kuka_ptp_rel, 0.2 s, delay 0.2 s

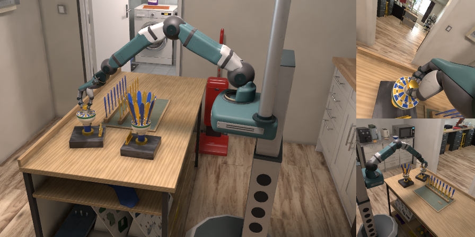R joints -3 53 77 12 19, 772 68 190, 4 20 -98, 98 -20 0, 19, tips 14 29 124, 24 62 126, 6 64 125. Torso joints 730. Base. Camera -47 1398 882, 23 -87 -45, -96 -27 3

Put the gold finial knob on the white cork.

PTP_REL {A1 0.00, A2 -0.85, A3 0.40, A4 0.40, A5 0.00}
GRIP(4.0)
